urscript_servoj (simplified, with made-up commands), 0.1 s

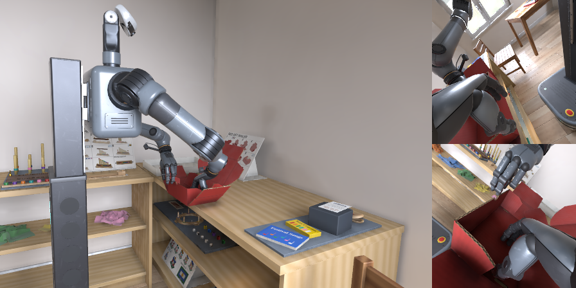R joints 43 34 -70 93 80 -49 -41, 452 27 780, -6 -1 -100, -10 100 0, 54, tips 17 11 124, 27 82 125, 6 81 125, -13 40 67. L joints 3 72 -40 134 75 -49 -44, 337 161 845, 0 0 -100, -3 100 0, 55, tips 17 -12 124, 27 -82 125, 6 -85 125, -13 -40 67. Torso joints 715. Base. Camera -182 -1169 1216, 51 85 -13, 86 -51 3
right: servoj([0.7534, 0.5968, -1.2262, 1.6168, 1.3956, -0.8598, -0.7228])
right: rq_move(112)
right: set_thumb([0.017, 0.011, 0.124])
right: set_index([0.027, 0.082, 0.125])
right: set_middle([0.006, 0.081, 0.125])
right: set_ring([-0.013, 0.040, 0.067])
left: servoj([0.0518, 1.2543, -0.7037, 2.3397, 1.3134, -0.8538, -0.7608])
left: rq_move(110)
left: set_thumb([0.017, -0.012, 0.124])
left: set_index([0.027, -0.082, 0.125])
left: set_middle([0.006, -0.085, 0.125])
left: set_ring([-0.013, -0.040, 0.067])
set_torso([0.715])
set_base([0.000, 0.000, 0.0000])

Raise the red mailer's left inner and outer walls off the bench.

right: servoj([0.7560, 0.5893, -1.2337, 1.6004, 1.3979, -0.8703, -0.7232])
right: rq_move(109)
right: set_middle([0.006, 0.083, 0.126])
left: servoj([0.0391, 1.3153, -0.6511, 2.3952, 1.3642, -0.8557, -0.7427])
left: rq_move(112)
left: set_middle([0.006, -0.083, 0.125])
set_base([0.000, 0.000, 0.0006])
